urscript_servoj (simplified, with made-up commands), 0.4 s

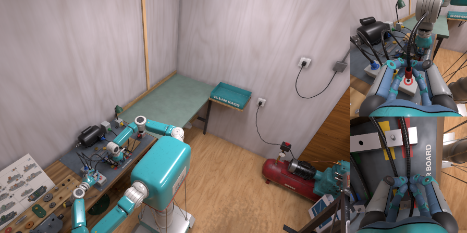R joints 96 16 -82 84 94 -92 -38, 402 13 877, -3 -19 -98, -58 81 -14, 8, tips 0 -11 122, 11 0 122, 0 11 122, -11 0 121. L joints 14 82 -13 123 -39 37 -106, 407 238 1012, 32 -91 -28, -59 -42 69, 14, tips 0 10 122, 10 0 122, 0 -18 124, -17 0 123. Torso joints 385. Base. Camera -421 681 2226, 35 -67 -65, -87 -49 4
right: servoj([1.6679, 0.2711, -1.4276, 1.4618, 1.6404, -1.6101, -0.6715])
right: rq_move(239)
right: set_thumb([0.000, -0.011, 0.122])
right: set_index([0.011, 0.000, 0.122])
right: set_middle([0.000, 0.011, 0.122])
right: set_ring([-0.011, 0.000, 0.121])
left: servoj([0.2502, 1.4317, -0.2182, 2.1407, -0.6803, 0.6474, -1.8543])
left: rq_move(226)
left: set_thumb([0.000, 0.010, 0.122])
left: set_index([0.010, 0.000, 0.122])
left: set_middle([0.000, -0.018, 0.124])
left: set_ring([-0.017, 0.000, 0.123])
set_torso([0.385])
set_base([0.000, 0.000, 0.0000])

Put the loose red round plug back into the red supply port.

right: servoj([1.6667, 0.2708, -1.4285, 1.4591, 1.6396, -1.6098, -0.6717])
right: rq_move(255)
right: set_thumb([0.000, -0.002, 0.117])
right: set_index([0.000, 0.000, 0.115])
right: set_middle([0.000, -0.003, 0.115])
right: set_ring([0.001, 0.000, 0.115])
left: servoj([0.2878, 1.3890, -0.2583, 2.1428, -0.7041, 0.6151, -1.8441])
left: rq_move(255)
left: set_thumb([0.000, -0.013, 0.106])
left: set_index([-0.020, 0.000, 0.097])
left: set_middle([0.000, 0.019, 0.097])
left: set_ring([0.018, 0.000, 0.098])
set_base([0.000, 0.000, -0.0002])
